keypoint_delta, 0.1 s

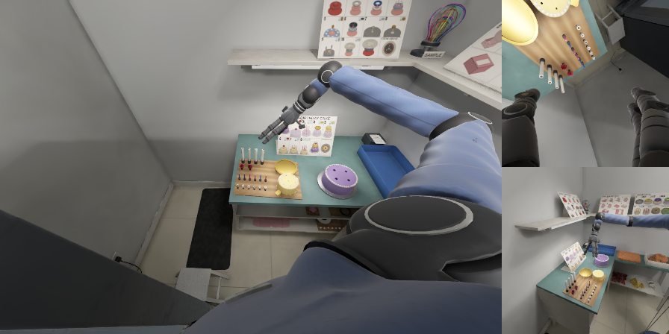R 111 525 721, -56 83 4, -56 -34 -76, 152, tips 0 -92 177, 15 90 178, -15 90 178. Base. Camera 911, 0 73 68, 100 0 0

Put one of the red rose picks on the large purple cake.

R487500501495498503503501496t500500500i500500500m500500500 B500500500
